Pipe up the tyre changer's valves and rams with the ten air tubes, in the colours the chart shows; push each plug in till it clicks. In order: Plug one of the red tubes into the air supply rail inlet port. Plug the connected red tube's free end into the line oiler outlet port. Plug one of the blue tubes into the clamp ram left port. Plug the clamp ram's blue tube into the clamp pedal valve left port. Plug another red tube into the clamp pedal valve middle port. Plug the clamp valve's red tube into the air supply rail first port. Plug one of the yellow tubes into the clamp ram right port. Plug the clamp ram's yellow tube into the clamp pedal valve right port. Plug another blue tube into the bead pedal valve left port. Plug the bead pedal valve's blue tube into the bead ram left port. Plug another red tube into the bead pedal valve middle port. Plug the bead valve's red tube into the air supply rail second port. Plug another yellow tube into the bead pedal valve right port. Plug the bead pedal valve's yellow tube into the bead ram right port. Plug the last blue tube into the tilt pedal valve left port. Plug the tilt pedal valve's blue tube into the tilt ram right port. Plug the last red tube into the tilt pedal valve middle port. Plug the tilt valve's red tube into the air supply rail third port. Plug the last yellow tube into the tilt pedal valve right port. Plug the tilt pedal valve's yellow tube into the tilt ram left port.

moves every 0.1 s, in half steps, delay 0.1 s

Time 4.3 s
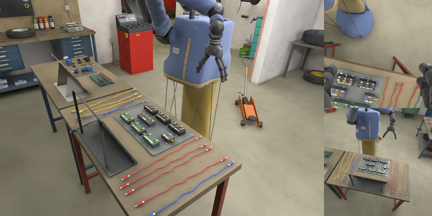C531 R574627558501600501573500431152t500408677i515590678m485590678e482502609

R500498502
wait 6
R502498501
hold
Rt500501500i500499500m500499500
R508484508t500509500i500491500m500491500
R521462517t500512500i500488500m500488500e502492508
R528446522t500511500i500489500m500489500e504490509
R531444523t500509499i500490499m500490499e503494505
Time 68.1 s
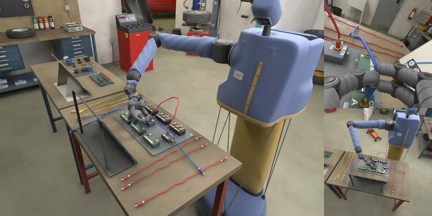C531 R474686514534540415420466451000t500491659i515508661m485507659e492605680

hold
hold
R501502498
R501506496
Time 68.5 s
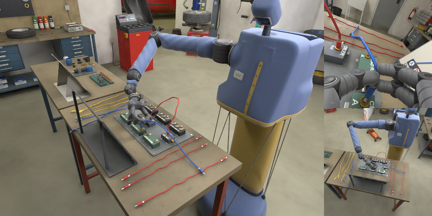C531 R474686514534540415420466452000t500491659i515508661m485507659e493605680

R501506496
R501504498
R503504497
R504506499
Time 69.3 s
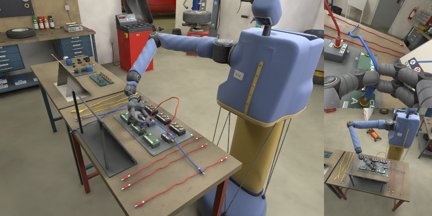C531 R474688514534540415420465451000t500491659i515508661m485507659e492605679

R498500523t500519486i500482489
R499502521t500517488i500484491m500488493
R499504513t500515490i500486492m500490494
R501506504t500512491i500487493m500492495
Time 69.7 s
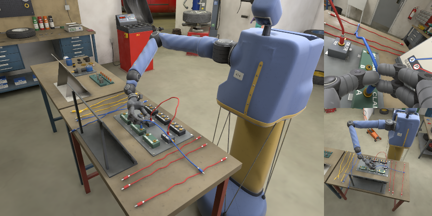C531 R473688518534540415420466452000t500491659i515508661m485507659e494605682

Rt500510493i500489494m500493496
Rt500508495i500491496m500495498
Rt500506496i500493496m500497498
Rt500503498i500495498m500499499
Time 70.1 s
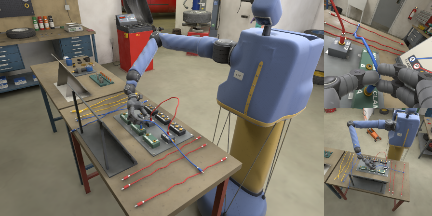C531 R472689519534540415420465451000t500491659i515508661m485508660e494605682

Rm500498499
hold
hold
hold
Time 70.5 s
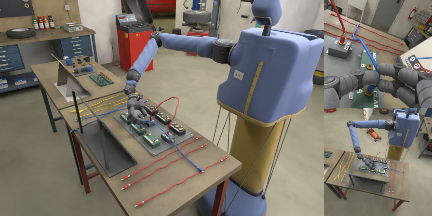C531 R472689519534540415420466451000t500490659i515508661m485509660e494605682

hold
hold
R502508501
R503516503
R503520503t500504498
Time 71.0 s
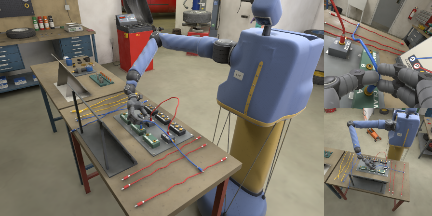C531 R472689519534540415420466451000t500490659i515508661m485509660e494605682

R504518501
R504520501
R502522501
hold
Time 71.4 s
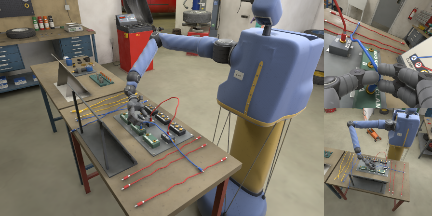C531 R473691519534540415420465451000t500490659i515508661m485510660e494606682

Rt500504498
Rt500505497i500494497m500494498
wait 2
R502512501t500502498i500497498m500497499
R502508501t500495499i500505499m500503500
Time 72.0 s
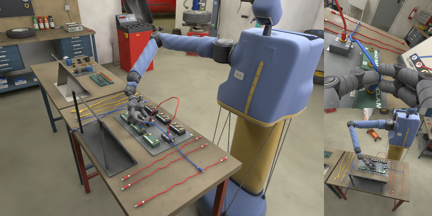C531 R473691519534540415420465451000t500490659i515508661m485511660e494606682

R502506500t500491500i500509499m500507500
R500502502t500490501i500511500m500507501
R498496509i500511501m500507502
R496490516t500497500i500508501m500504501
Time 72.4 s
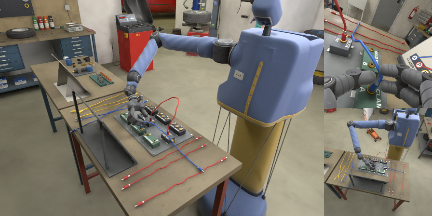C531 R473691519534541415420465451009t500483658i515514659m485516659e494606682

R495480520m500501500
R497472519i500499500
R503462520i500497500m500499500
R507456519
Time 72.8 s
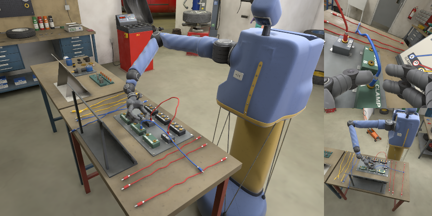C531 R471688523534540415420466452018t500480658i515521660m485519660e497605685

R507468511
hold
hold
hold
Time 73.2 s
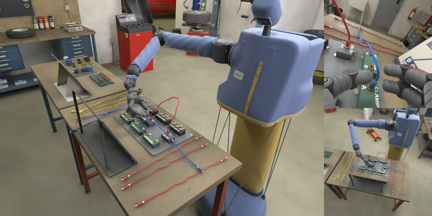C531 R472682526534540415420466452016t500480658i515518660m485518660e500604688

hold
R494462526508498508500
R483426549516496515500
R482394558520494522500
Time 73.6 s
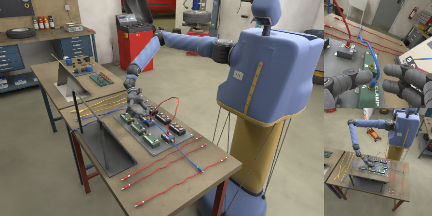C531 R471680527534543416420465450016t500480658i515518660m485518660e502604690

R484378553523490527500
R489366538527484533500
R495364514526478537500
R510378473525468543500e435450436
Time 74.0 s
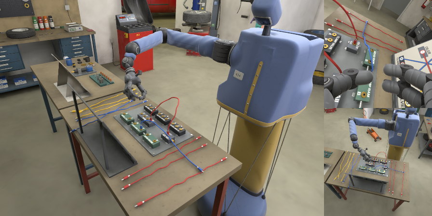C531 R467656539529561426431459440016t500480658i515518660m485518660e506600694

R521396437525460549500e412430402
R531412408526452553500e396410373
R536434388523448550500e397408361
R537468386518452541500e416418362
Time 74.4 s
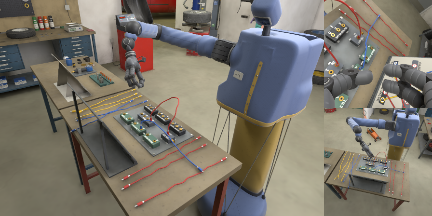C531 R469636529522579443464453420016t500480658i515518660m485518660e491588677

R534486390515456533500
R534490395512458530500
R534492395511458528500
R534496397513460526500e461438361
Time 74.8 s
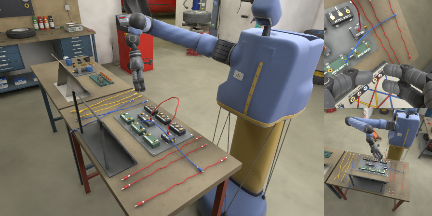C531 R474633509517589458501457410016t500480658i515518660m485518660e475571647

R534496395512460524500e472436354
R532496397514460521500e481440358
R533496401513458519500
R530496406513460517500e503438365
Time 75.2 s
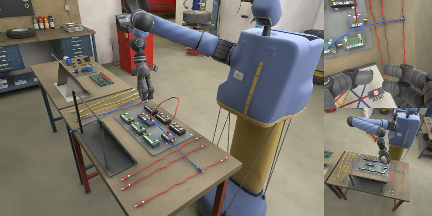C531 R481633484511596473540471413016t500480658i515518660m485518660e468557615

R528498413512464516500e523418377
R522494441509476510500e526430415
R513494476503490505500e512470466
Re500498500
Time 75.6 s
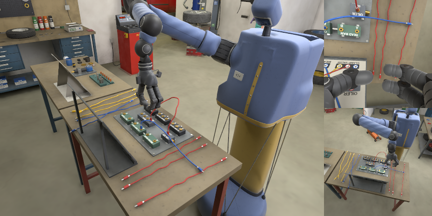C531 R486633466507599485563484424016t500480658i515518660m485518660e472542589

R499498504
hold
hold
hold
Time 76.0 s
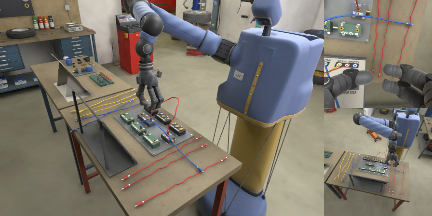C531 R486633466506599484564484425016t500480658i515518660m485518660e472541588

R507498496
hold
hold
hold
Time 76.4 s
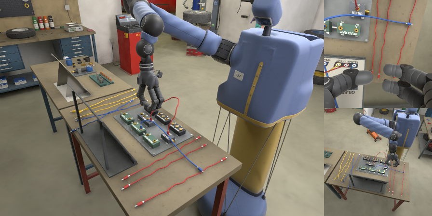C531 R487633466506599484564484425016t500480658i515518660m485518660e472541588

B497499500
B489496500
R504496501 B479492500
B469488500
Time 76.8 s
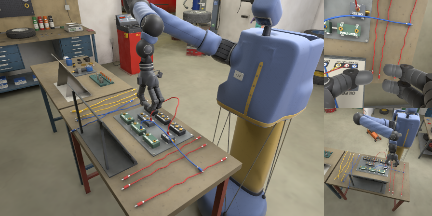C531 R487633467507599484564484425016t500480658i515518660m485518660e473541590

B459484500
B451480501
B446478501
B441477500
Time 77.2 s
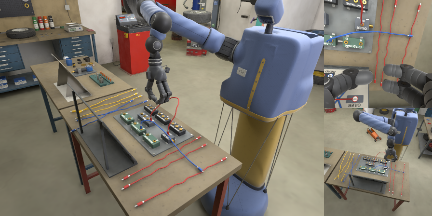C531 R497632483506599484564484425016t500480658i515518660m485518660e483541605

B438476500
B438476500
B439476500
B443477500
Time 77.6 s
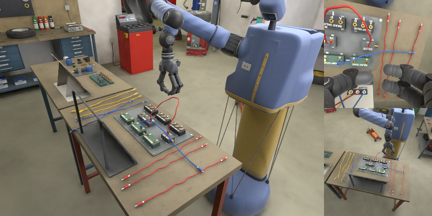C531 R512632506506599484564484425016t500480658i515518660m485518660e497541628

B449480500
B455483500
B464486500
B474489500
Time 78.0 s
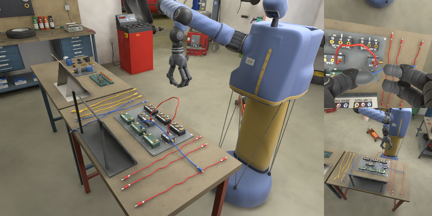C531 R524633527506598484564484425016t500480658i515518660m485518660e510541648

B484493500
hold
hold
hold
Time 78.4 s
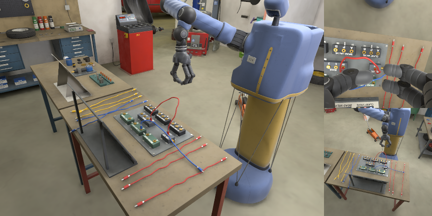C531 R529633534506598484564484425016t500480658i515518660m485518660e514541655

hold
hold
hold
hold
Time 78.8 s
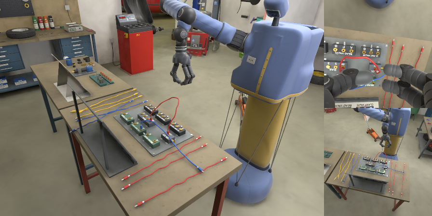C531 R529633534506599484564484425016t500480658i515518660m485518660e514541656

hold
hold
hold
R513502468501484504500e514472466
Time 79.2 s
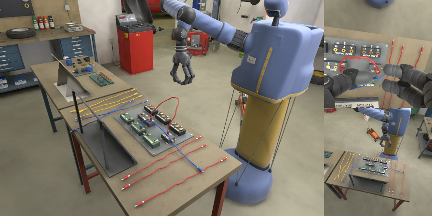C531 R529633534506599484564484425016t500480658i515518660m485518660e514541656

R520506431502468508500e526456421
R528510398502456510500e527466386
R530516381502448510500e529482369
R533516374502442510500e537486359
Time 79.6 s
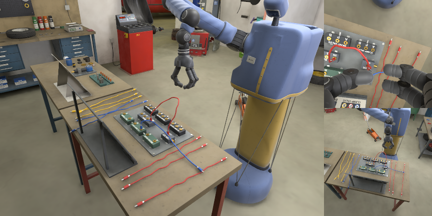C531 R532634521506599487579487440016t500480658i515518660m485518660e519534640

R533516374502440510500e547490356
R533516374502440510500e555494356
R535516376504440509500e565498356
R535516376504442509500e574502358
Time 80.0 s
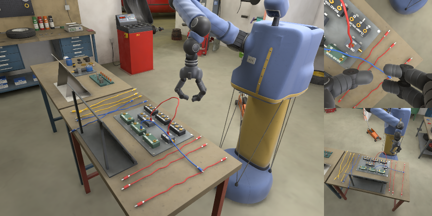C531 R537638497505600492596493474016t500480658i515518660m485518660e529530609

R533522376502442510500e573518362
R530536381502442508500e572534367
R528552388503444505500
R523576403503450505500
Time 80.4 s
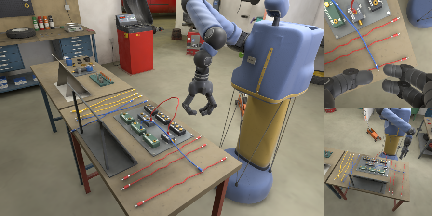C531 R543643471502600497599499517016t500480658i515518660m485518660e546533579

R519596421501454504500
R514606449500464502500
R508604473499476502500
R502588491497486503500
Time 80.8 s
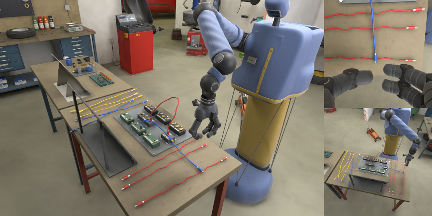C531 R548664450501600501584499554016t500480658i515518660m485518660e558545558

R502568500498492500500
R500536502498496500500
R502512501
hold
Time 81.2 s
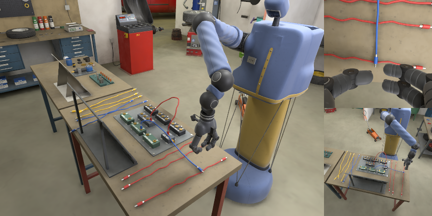C531 R548678449500600501580499560016t500480658i515518660m485518660e556554555

hold
hold
hold
R502500501
R499500504
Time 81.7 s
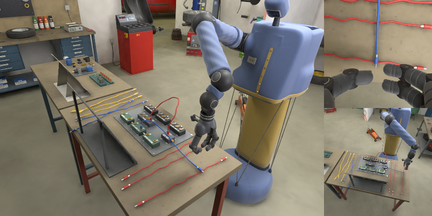C531 R548679449500600500580500560016t500480658i515518660m485518660e556554555

R500498506
hold
hold
hold
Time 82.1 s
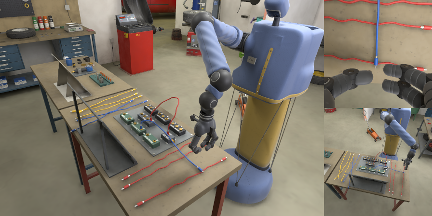C531 R548679450500600500580500560016t500480658i515518660m485518660e555554556

R495530505500498500500e498520492
R489564513500496500500e482548494
R484586516500496500500e468574498
R479588516500496500500e470578497
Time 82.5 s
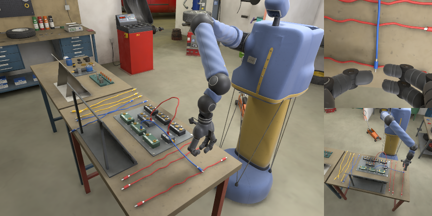C531 R547686451500600500579500561016t500480658i515518660m485518660e553558556

R485580514e481562497
R495564512499496502500e488548495
R500546506e496536493
R501538504e500536490
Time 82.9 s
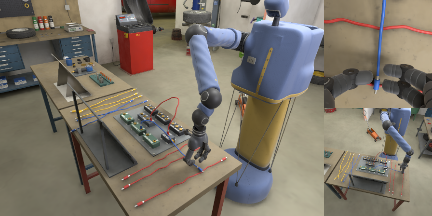C531 R543704454500600500577500563016t500480658i515518660m485518660e548570556

R500530502500500500500e498536492
R502522500e498536492
R502510500e499528494
Re501516496
